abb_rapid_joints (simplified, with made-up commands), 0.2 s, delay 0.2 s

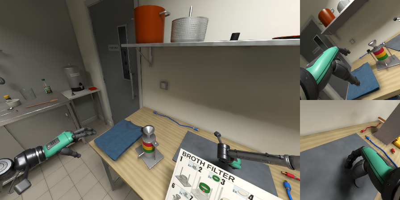R joints 67 70 -109 92 35 -69 160, 413 -514 65, 34 -7 -94, -21 -98 -1, 22, tips 14 27 124, 24 64 126, 7 64 125, -10 42 57, -22 41 52. L joints -6 21 22 114 88 -65 -57, 449 249 285, 48 -47 -74, -52 53 -67, 96, tips 15 12 123, 24 -105 124, 6 -106 125, -10 -40 66, -21 -39 60. Torso joints 445. Base. Camera 92 -11 683, 88 -11 -46, -12 -99 0
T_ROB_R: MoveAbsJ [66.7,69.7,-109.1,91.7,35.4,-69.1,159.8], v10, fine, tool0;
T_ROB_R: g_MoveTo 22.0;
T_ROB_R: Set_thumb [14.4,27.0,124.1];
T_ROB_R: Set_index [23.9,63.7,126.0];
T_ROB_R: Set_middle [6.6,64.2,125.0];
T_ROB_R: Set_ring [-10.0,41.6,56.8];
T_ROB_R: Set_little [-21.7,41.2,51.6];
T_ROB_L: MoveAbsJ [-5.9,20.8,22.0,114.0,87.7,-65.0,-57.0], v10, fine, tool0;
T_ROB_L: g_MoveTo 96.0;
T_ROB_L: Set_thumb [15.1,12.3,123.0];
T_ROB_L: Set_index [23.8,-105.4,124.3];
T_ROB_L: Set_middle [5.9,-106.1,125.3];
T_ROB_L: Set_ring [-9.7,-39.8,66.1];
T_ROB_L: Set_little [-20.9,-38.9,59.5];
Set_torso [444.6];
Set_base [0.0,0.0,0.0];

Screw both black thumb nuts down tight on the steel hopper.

T_ROB_R: MoveAbsJ [74.2,72.4,-107.9,103.1,33.9,-74.1,150.3], v300, fine, tool0;
T_ROB_R: g_MoveTo 6.9;
T_ROB_R: Set_thumb [17.4,48.0,118.1];
T_ROB_R: Set_index [21.8,52.1,121.9];
T_ROB_R: Set_middle [5.9,55.6,122.0];
T_ROB_R: Set_ring [-10.5,42.0,56.4];
T_ROB_R: Set_little [-21.4,41.5,51.3];
T_ROB_L: MoveAbsJ [-5.9,20.7,22.0,113.9,87.7,-65.0,-57.1], v10, fine, tool0;
T_ROB_L: Set_thumb [15.1,12.0,123.1];
T_ROB_L: Set_index [23.1,-105.6,124.3];
T_ROB_L: Set_middle [6.0,-106.2,125.3];
T_ROB_L: Set_ring [-9.8,-39.9,65.8];
T_ROB_L: Set_little [-20.6,-38.9,59.5];
Set_torso [445.5];
